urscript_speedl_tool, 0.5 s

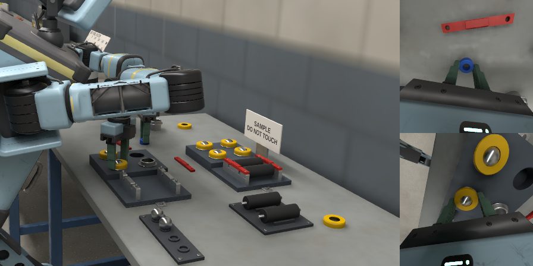R -201 516 1433, 0 100 0, 42 1 91, 52. L -157 542 1762, -1 100 0, -31 0 95, 32. Base. Camera 564, 2 28 96, 100 -6 0

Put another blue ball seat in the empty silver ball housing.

speedl(in_tool([0.000, -0.001, -0.021, 0.00, 0.00, 0.00]), a=5) # right
rq_move(156) # right
speedl(in_tool([0.000, 0.000, 0.000, 0.00, 0.00, 0.00]), a=5) # left
rq_move(255) # left
set_base([0.000, 0.000, 0.000])
